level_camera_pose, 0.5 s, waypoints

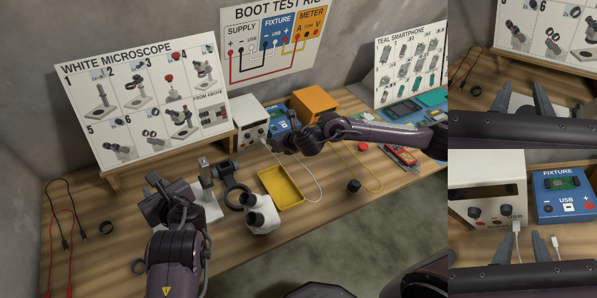R 172 677 606, -29 69 66, 91 0 41, 30. L -180 536 325, -52 50 69, 80 0 61, 34. Base. Camera 762, -1 77 64, 100 1 0
R543669401471569566591500541030 L455634331448550569580500561034 B500500500

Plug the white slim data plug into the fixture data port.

R562673402466569564588500547030 L455634331447550569580500561034
